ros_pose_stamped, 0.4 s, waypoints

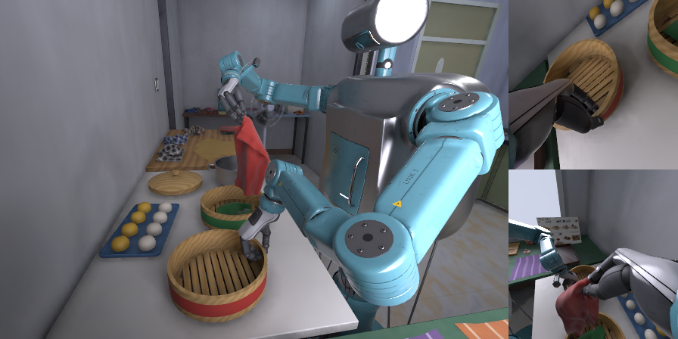R 409 -126 1154, -41 40 -82, 70 71 0, 0, tips 15 39 125, 22 49 125, 7 48 125. L 384 84 841, -29 -6 -95, -94 -18 30, 4, tips 15 -37 124, 21 -56 125, 4 -56 125. Base. Camera 510 601 1274, -18 -92 -36, -98 18 3
right_pose: {position: {x: 0.4091, y: -0.1261, z: 1.1538}, orientation: {x: -0.361, y: -0.883, z: -0.112, w: 0.277}}
right_gripper: {position: 0.0000}
right_thumb: {thumb_x: 0.0148, thumb_y: 0.0387, thumb_z: 0.1252}
right_index: {index_x: 0.0220, index_y: 0.0490, index_z: 0.1253}
right_middle: {middle_x: 0.0068, middle_y: 0.0483, middle_z: 0.1252}
left_pose: {position: {x: 0.3842, y: 0.0845, z: 0.8413}, orientation: {x: 0.763, y: -0.628, z: -0.094, w: 0.119}}
left_gripper: {position: 0.0036}
left_thumb: {thumb_x: 0.0151, thumb_y: -0.0372, thumb_z: 0.1243}
left_index: {index_x: 0.0208, index_y: -0.0555, index_z: 0.1255}
left_middle: {middle_x: 0.0039, middle_y: -0.0560, middle_z: 0.1250}
base: {forward: 0.0000, left: 0.0000, turn_left: 0.000}

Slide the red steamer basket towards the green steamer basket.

right_pose: {position: {x: 0.4091, y: -0.1261, z: 1.1538}, orientation: {x: -0.362, y: -0.883, z: -0.112, w: 0.277}}
right_gripper: {position: 0.0004}
right_thumb: {thumb_x: 0.0189, thumb_y: 0.0688, thumb_z: 0.1115}
right_index: {index_x: 0.0183, index_y: 0.0287, index_z: 0.1155}
right_middle: {middle_x: 0.0052, middle_y: 0.0393, middle_z: 0.1203}
left_pose: {position: {x: 0.3323, y: 0.0617, z: 0.8407}, orientation: {x: 0.765, y: -0.625, z: -0.098, w: 0.121}}
left_gripper: {position: 0.0000}
left_thumb: {thumb_x: 0.0161, thumb_y: -0.0505, thumb_z: 0.1196}
left_index: {index_x: 0.0208, index_y: -0.0470, index_z: 0.1217}
left_middle: {middle_x: 0.0042, middle_y: -0.0526, middle_z: 0.1229}
base: {forward: 0.0002, left: 0.0000, turn_left: 0.000}
